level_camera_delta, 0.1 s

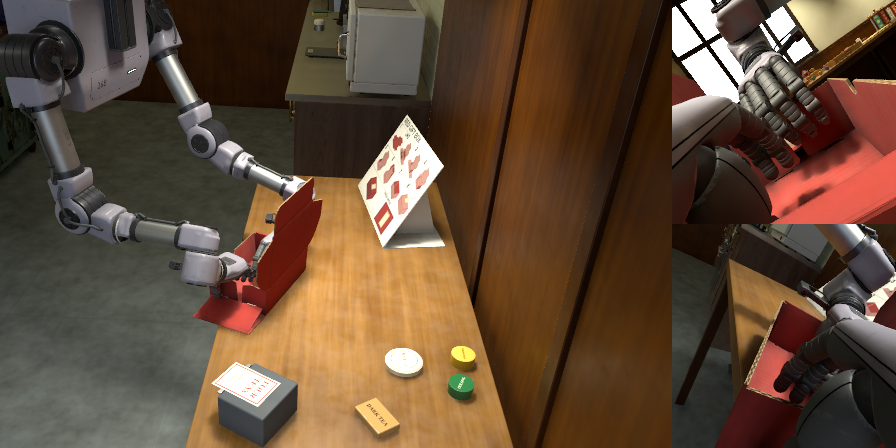R -229 936 1347, 0 94 34, 42 -31 85, 52, tips 15 14 124, 24 80 126, 5 80 126, -14 81 122, -35 81 109. L -145 950 1421, -24 83 -51, 29 56 78, 50, tips 16 -15 122, 24 -81 125, 5 -80 126, -14 -81 121, -35 -81 109. Base. Camera 1763, 2 49 87, 100 -5 0

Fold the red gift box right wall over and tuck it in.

R499501500500500500502t501498500i500500500m500500500r500501500l500500500 L493504501497501504503t501503502i500500500r500500500l500500500 B500500500
